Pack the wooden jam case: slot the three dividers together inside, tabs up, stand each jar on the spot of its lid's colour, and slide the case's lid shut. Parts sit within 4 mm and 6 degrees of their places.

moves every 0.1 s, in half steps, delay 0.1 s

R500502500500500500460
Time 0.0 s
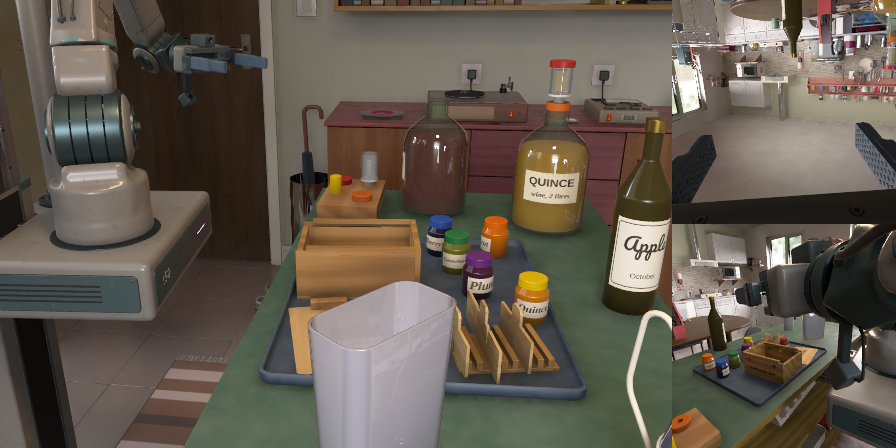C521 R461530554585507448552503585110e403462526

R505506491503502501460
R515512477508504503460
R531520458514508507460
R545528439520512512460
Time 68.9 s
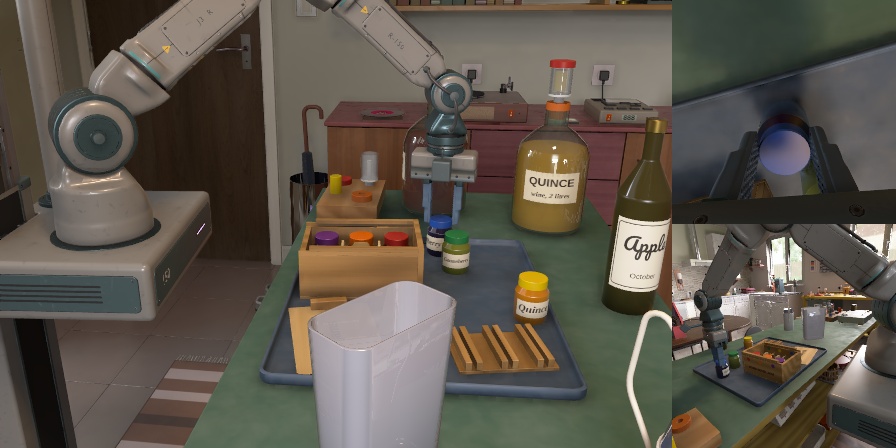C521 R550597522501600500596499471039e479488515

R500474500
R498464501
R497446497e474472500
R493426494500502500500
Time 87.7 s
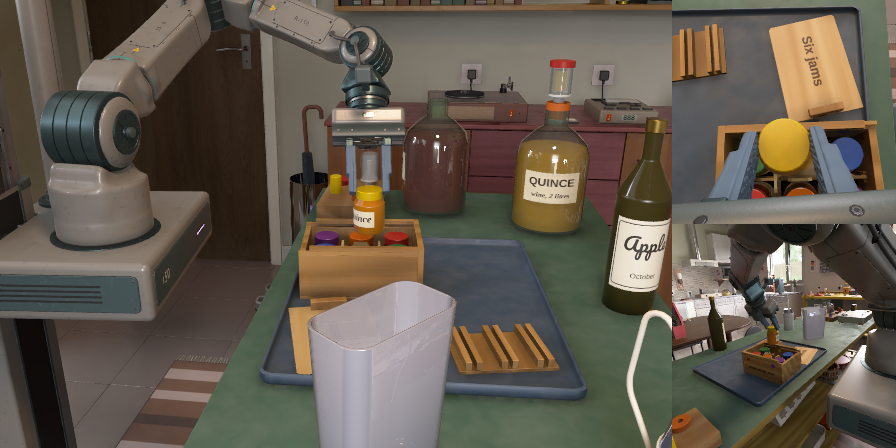C521 R513571481499582443400500502039e443504563

hold
hold
R500502500
R500504500
R500510500502498499500
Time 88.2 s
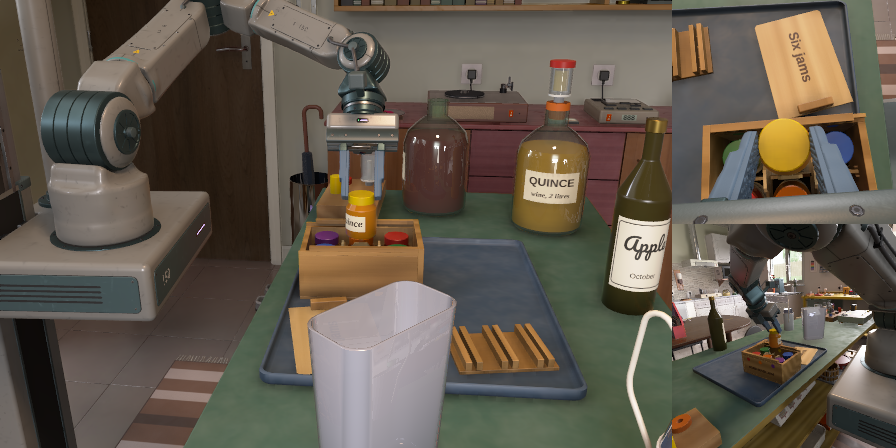C521 R511572482496582443400499506039e442506564

R500518500
R499530498502500499500
R500544500
R500558500
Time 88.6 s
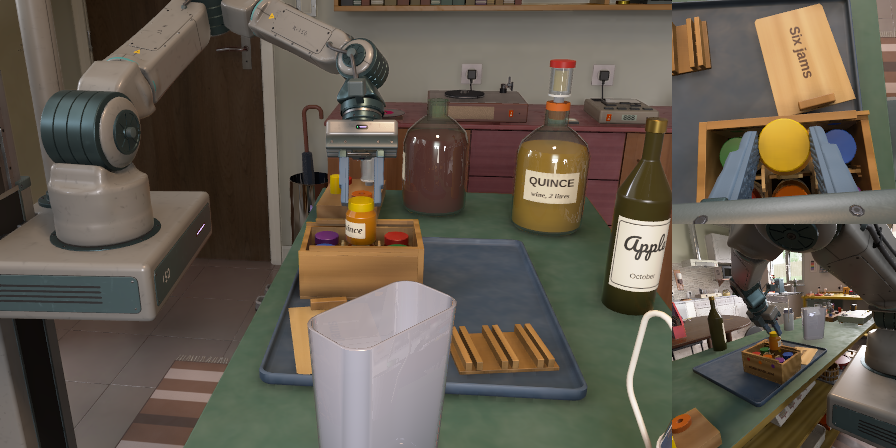C521 R511576482497583444400500505039e443506564

R500566500
R500564500
R500554500
R500538500
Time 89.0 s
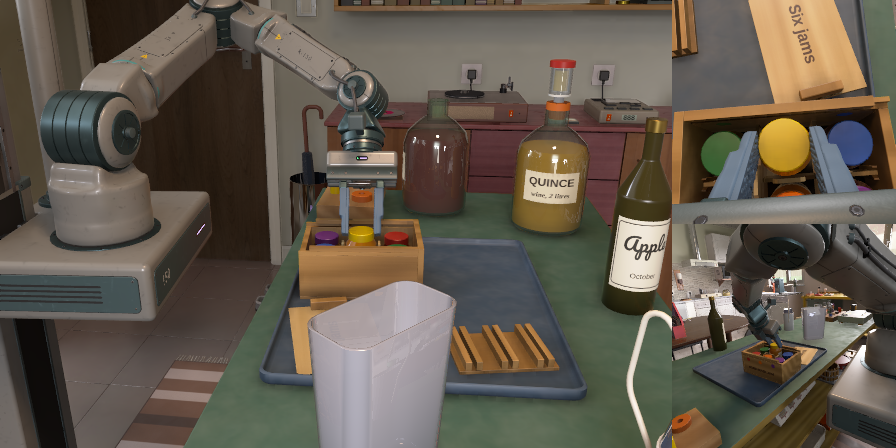C521 R511589482497583444400500505039e447511565

R500524500
R500516500
R499510498
R500506500
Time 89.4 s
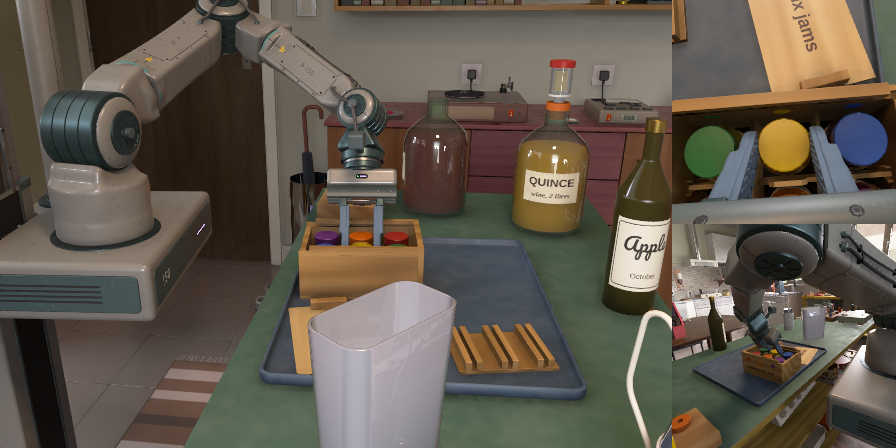C521 R511595482497583444400500505039e449514565

hold
hold
R499506498502500499510
R499506498502500499506
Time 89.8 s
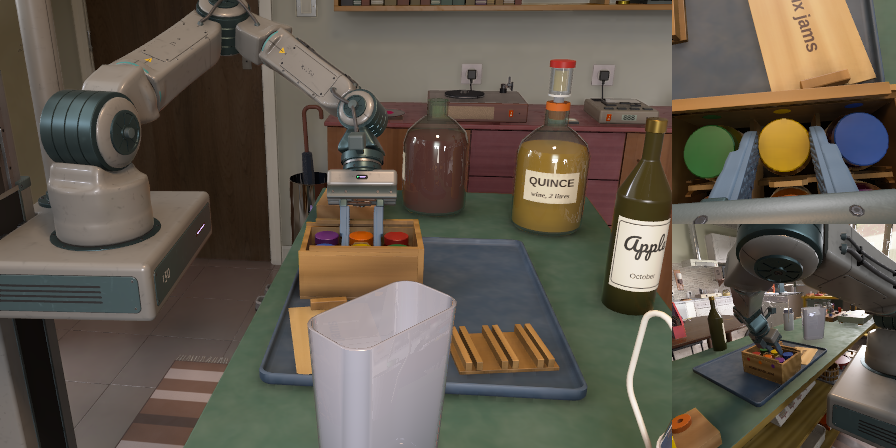C521 R511595482497582443400500505039e449515565

hold
hold
R501496502
R501482502
